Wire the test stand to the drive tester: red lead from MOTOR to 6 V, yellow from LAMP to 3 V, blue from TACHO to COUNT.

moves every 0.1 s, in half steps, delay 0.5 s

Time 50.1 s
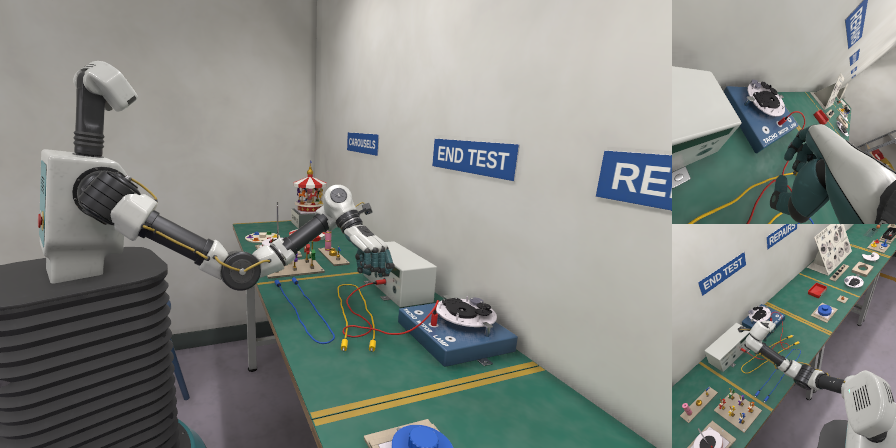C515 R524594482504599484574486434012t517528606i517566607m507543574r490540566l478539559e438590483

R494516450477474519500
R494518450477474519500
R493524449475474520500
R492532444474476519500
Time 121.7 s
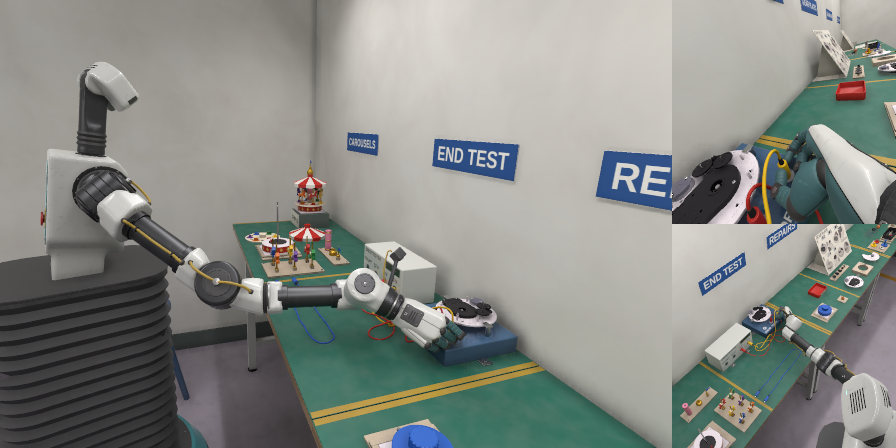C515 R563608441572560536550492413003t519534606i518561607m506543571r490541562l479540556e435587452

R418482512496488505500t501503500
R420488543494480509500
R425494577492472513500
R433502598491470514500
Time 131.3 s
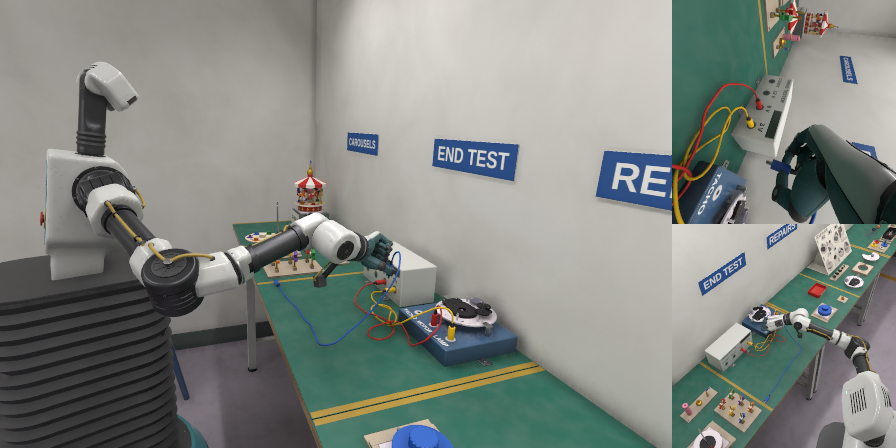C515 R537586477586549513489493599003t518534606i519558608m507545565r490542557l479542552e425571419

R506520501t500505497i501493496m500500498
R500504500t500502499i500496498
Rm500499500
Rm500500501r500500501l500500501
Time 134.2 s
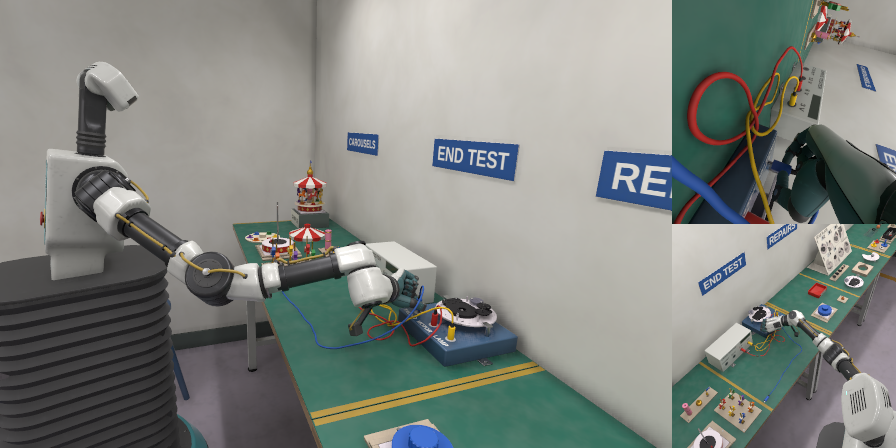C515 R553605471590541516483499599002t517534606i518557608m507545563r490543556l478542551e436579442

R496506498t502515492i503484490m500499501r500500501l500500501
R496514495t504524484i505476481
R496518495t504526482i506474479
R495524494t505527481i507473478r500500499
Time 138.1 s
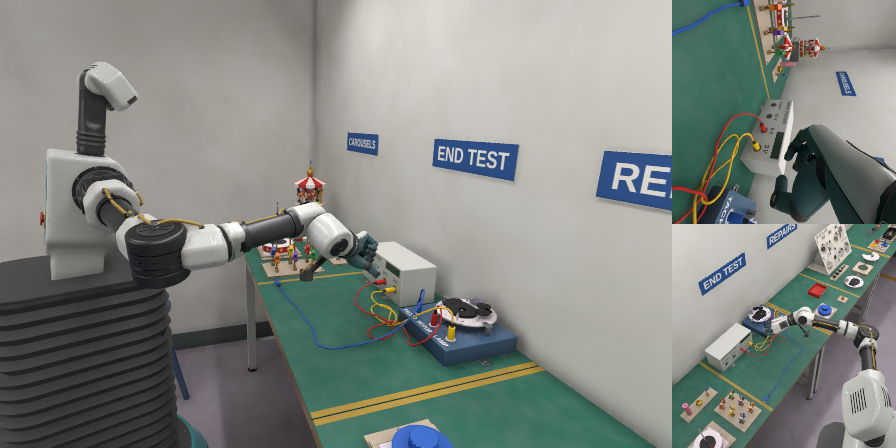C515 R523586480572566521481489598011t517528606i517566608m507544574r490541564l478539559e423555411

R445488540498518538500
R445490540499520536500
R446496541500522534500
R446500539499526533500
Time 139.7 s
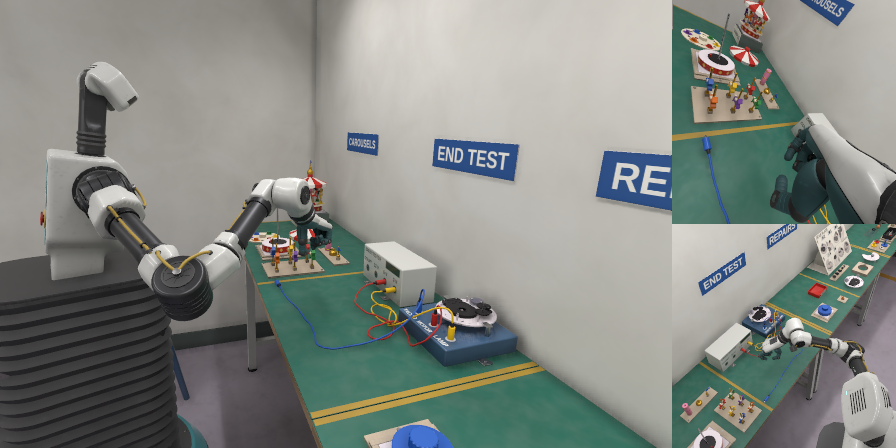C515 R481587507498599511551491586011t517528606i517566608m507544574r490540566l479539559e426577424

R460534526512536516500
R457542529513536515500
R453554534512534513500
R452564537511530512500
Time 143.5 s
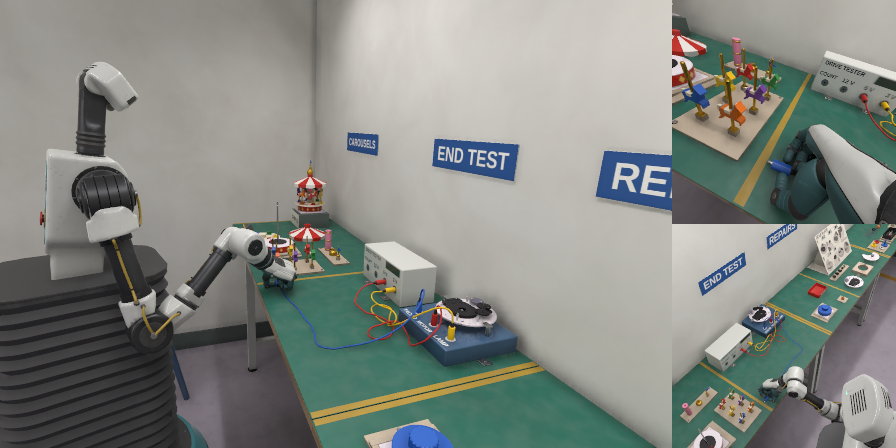C515 R457622529485592536592500538006t518531606i518562608m507544574r490540566l479539559e386624468

Rt500502498m500500497r500500497l500500497
R498490501t500504499i500497499
R498482501502500499500t500502500m500500497r500500497
R498474501t500501500i500498500m500500497r500500497l501501498
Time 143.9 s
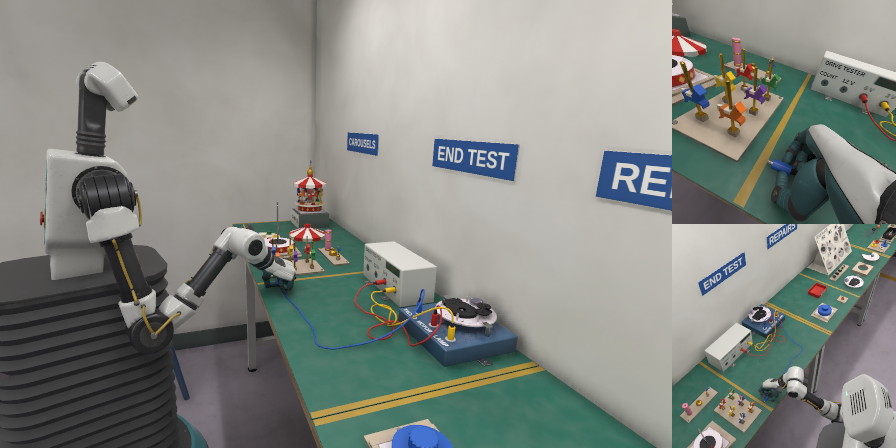C515 R457622529485592536592500538003t518533607i518558608m507544574r490540566l479539559e386624468

R497476500m500500497r500501498
R496480501
Rr500501499
R497494502
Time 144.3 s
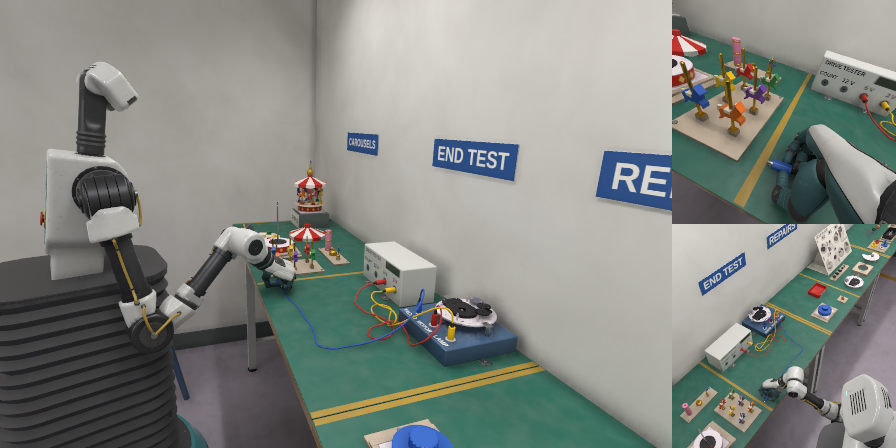C515 R457621530485592536592500538002t518533606i518558607m507544571r490540563l478539557e386624468

hold
hold
hold
R507476503500502500500i500497498
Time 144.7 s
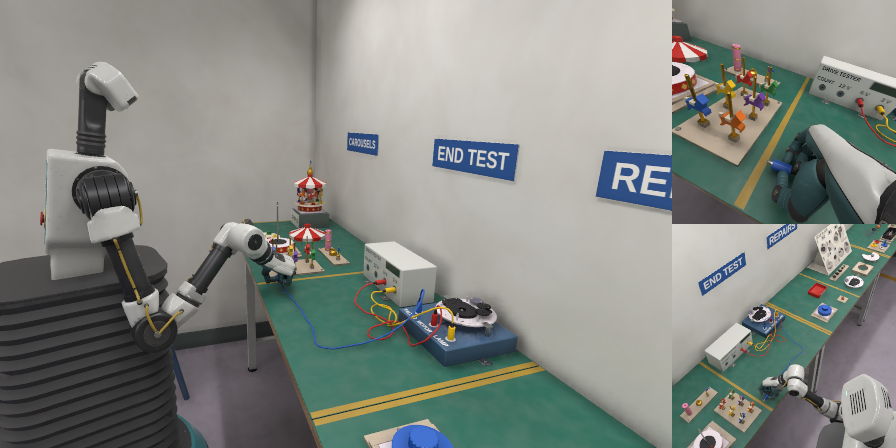C515 R457618529485592537592499538003t518533606i518559608m507544568r490541561l479540555e388624469

R518456504501506502500t500502499m500500499r500501499l500500499
R529454506501518504500t500503499i501495498m500501498
R535468507502532506500r500501498
R534480510503540508500l500500499
R530486508504540509500m500500499
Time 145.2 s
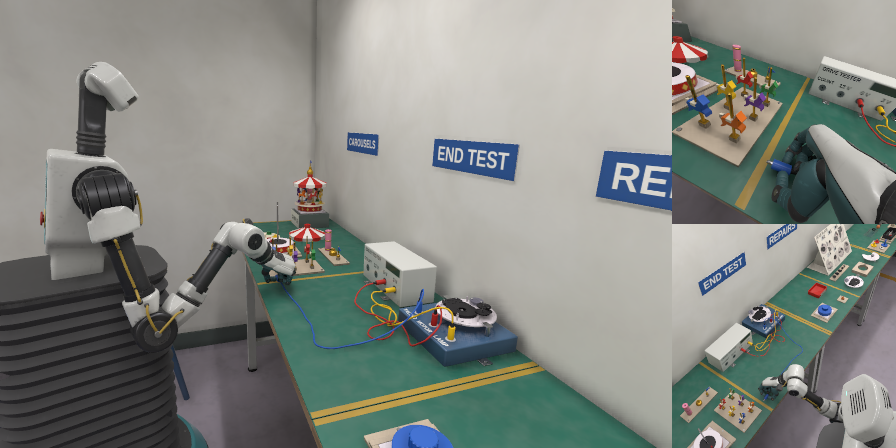C515 R457618530485592537592500538003t518533606i518559608m507544568r490541560l479540555e388624469

R527490507504540509500t501504498i501495498m500500498r499501498l500501498
R528492505503540508500i501496498
R529494506503540508500t501503498
R530496508503540508500
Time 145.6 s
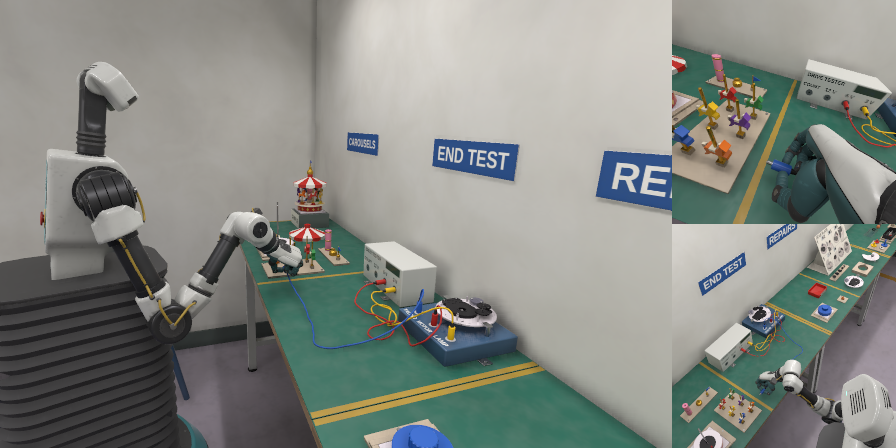C515 R463610531488591540597502524003t518533606i518558608m507544566r490542559l479541554e395622476

R531496509503540508500m500500501r500500501l500500501
R531496509503540508500
R533496508503540508500
R535498507503540508500
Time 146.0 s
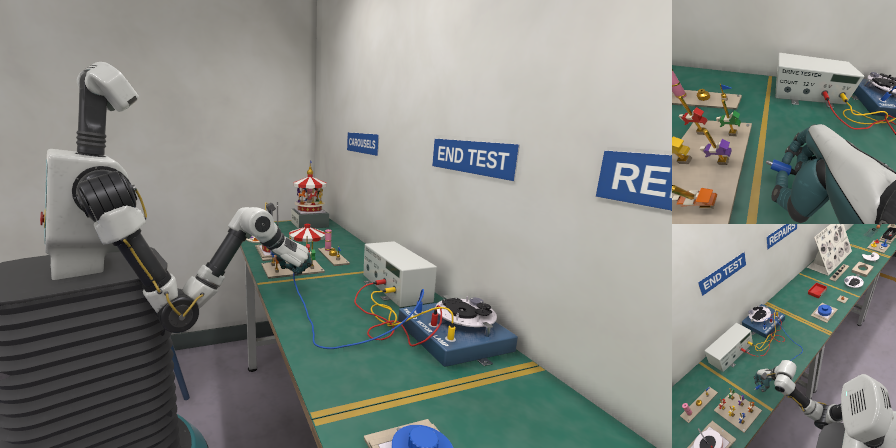C515 R470609532494589545600508497002t518533606i519558608m507545564r490543557l478541552e395621487

R533500508503538508500
R534500510503540508500
R534498510503540508500
R534498510506540508500
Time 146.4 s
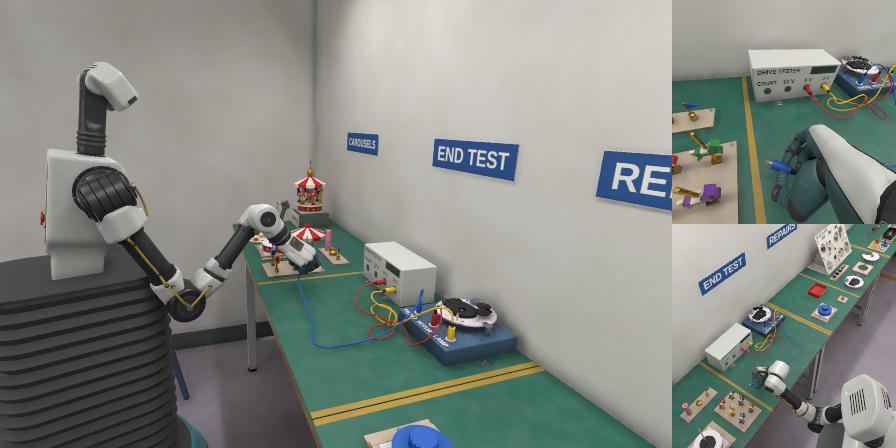C515 R477609534502588548594515470002t518534606i519558608m507545565r490543558l478542553e397618496

R534500510506540508500
R534500510503540508500
R534500510503540508500
R537500510503540508500
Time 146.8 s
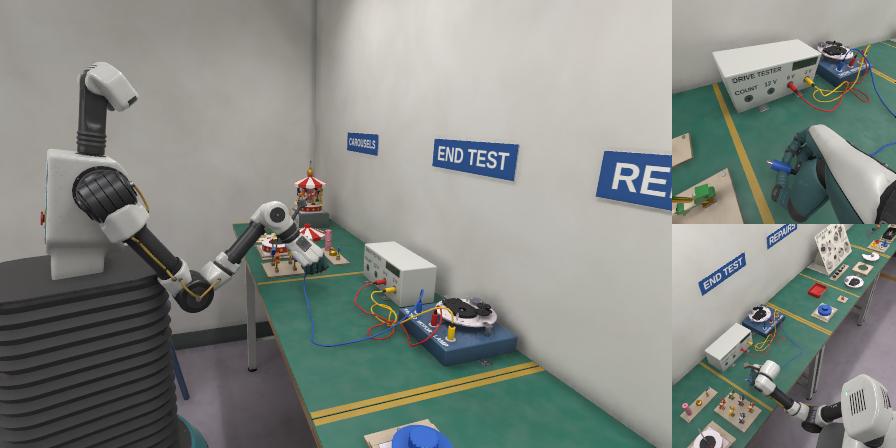C515 R485609536510587548582521446002t518534606i519558608m507545565r490543558l478542553e400614502

R540500511503540508500
R547500513503538508500
R563504519505534506500
R578508523504526505500
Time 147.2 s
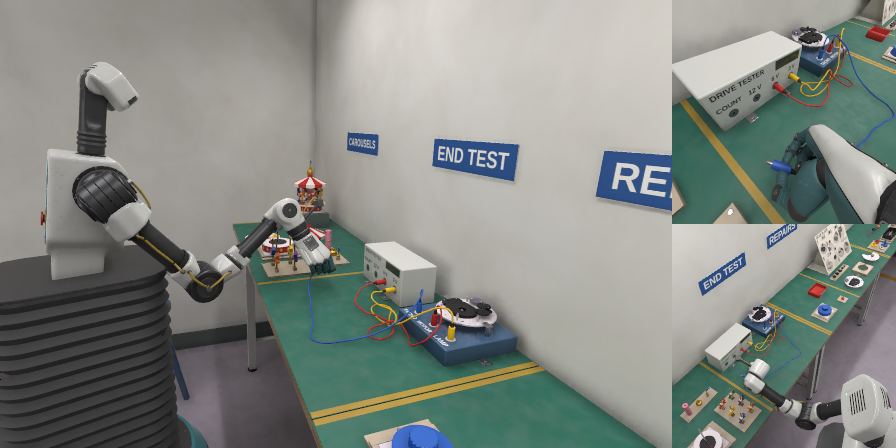C515 R492610538518586547563527427002t518534606i519558608m507545565r490543558l478542553e406609507

R575508522502516503500
R557506518t500504498i500495497m500500499r500500499l501500499
R531500512t500505498
R512498506i501494497m500500498r500500498
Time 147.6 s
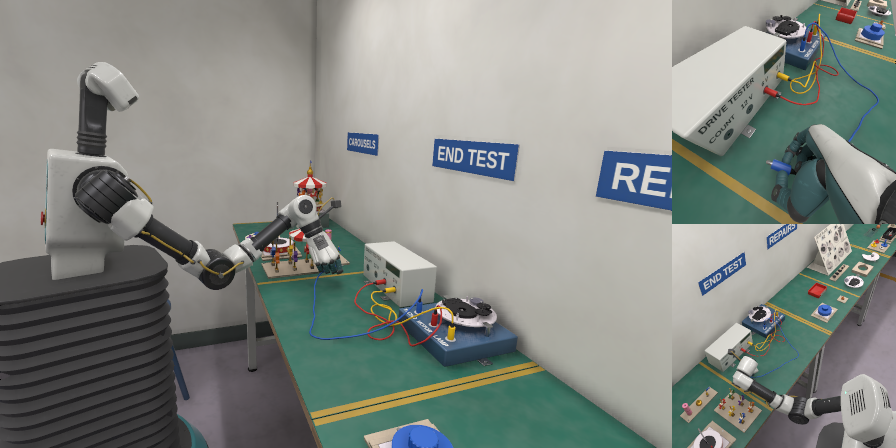C515 R502611540525586543540532414002t518534606i519558608m507545565r490543558l478542553e413601512

R501496502l500500499
Rt501503499i501497499
Rm500500501r500500501
Rl501500501
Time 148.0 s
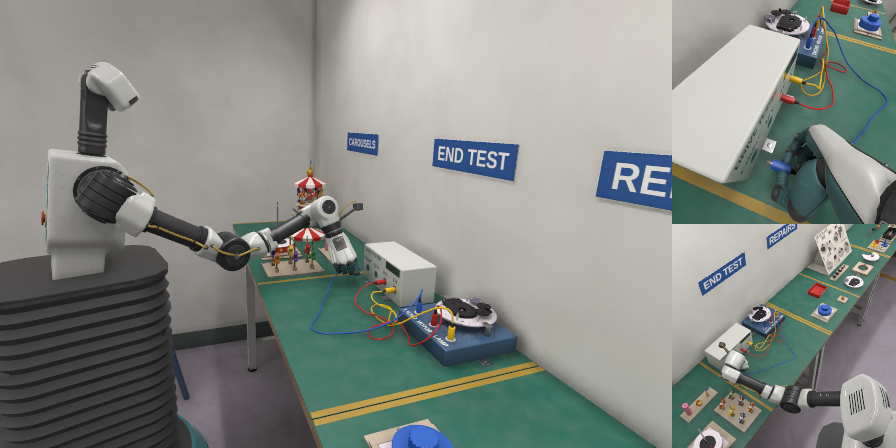C515 R516613544527587542530534411002t518534606i518558608m507545565r490543558l478542552e423588515

Ri500496498
hold
hold
hold
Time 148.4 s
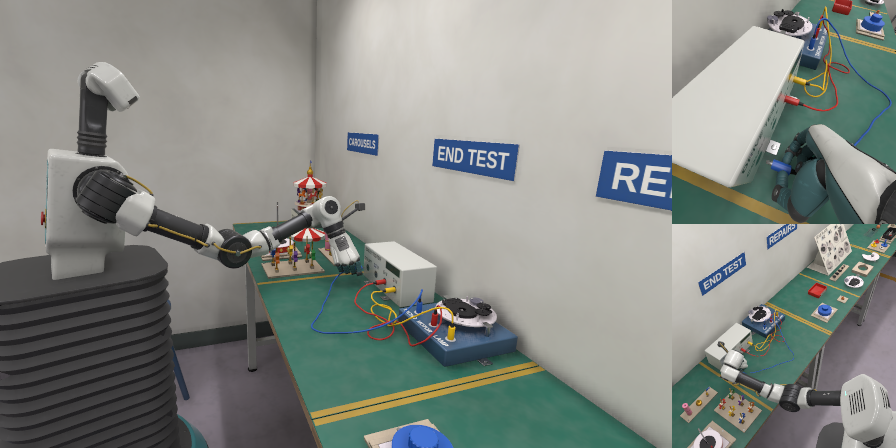C515 R517613544527586542530534411002t518533606i519558608m507545563r490542556l478542551e425586515

R502496503500502500500
R508498504t501504498r500500499
R511496505i501495498m500500499l500500499
R510498503t500504498
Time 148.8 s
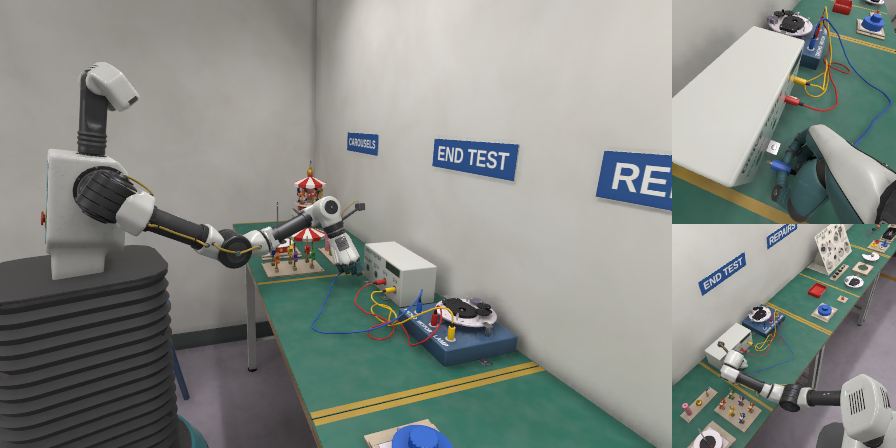C515 R517613544527586542530534411003t518533607i518558608m507545564r490542558l479542552e425586515

R510494503r500501499
R508494504
R505496504
Rt501505498i501495497
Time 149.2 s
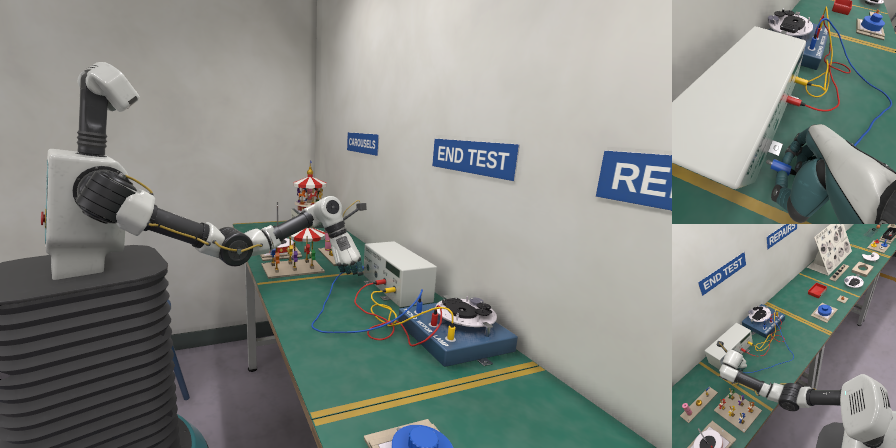C515 R518614545528586542530534411003t519533607i518558608m507545564r490542557l479542552e425585515

Ri501494496
Rt502507497i501493496
Rt502508496i502492496
Rt502509496i502492496
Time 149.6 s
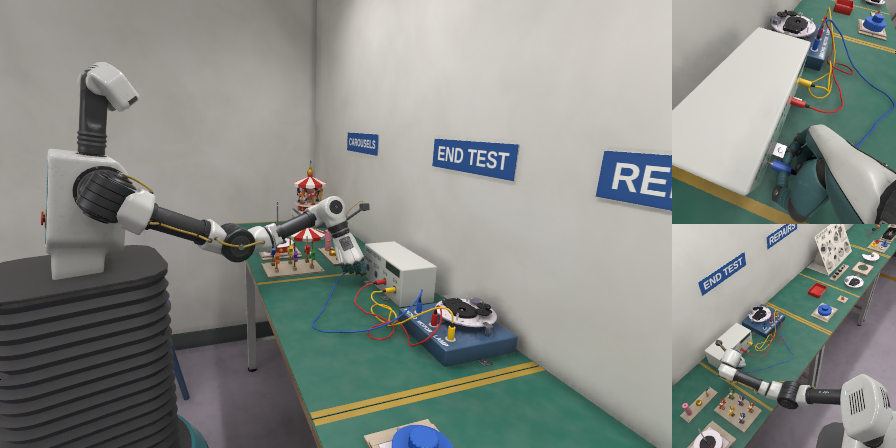C515 R520614545528587542529534411002t518533606i518557608m507545563r490543556l478542551e427582516

Rt502510495i502491495m500501499
Rt502509496
Rr500500499
R502494503t503516491i503484490m500499501r500499500
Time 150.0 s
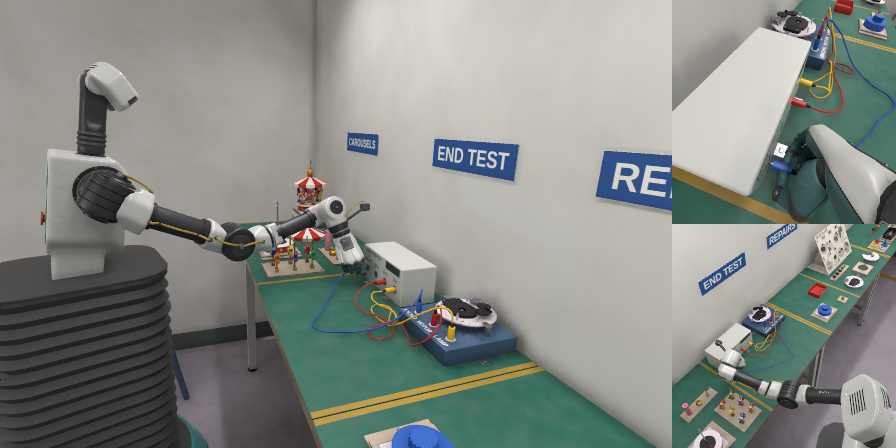C515 R520614546528586542529534411002t517534606i518557607m507545563r490543556l478542551e427581516

R507492507t505525483i505477482
R510492510t505527481i506475480
R513492511t505528481i506474480r500501500
R517490513m500501499
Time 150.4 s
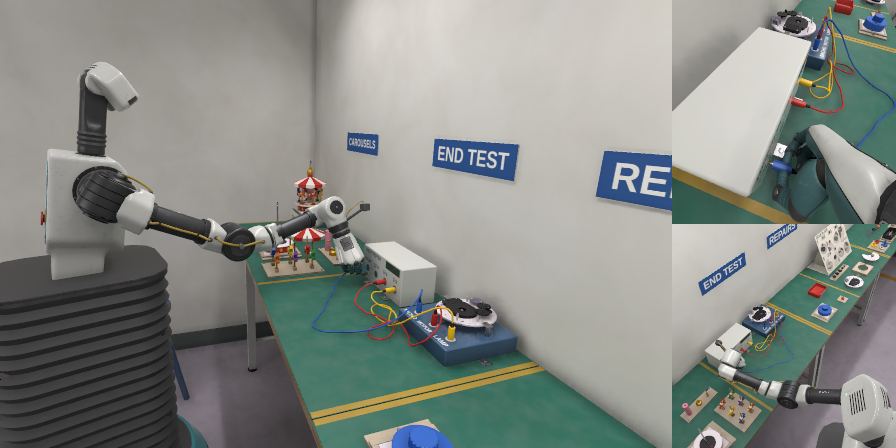C515 R520614545528586542529534411002t518534606i519557607m507545563r490543556l478542551e427582516

R517488513i507474479
R514490512t505526480r499500499
hold
R507492507
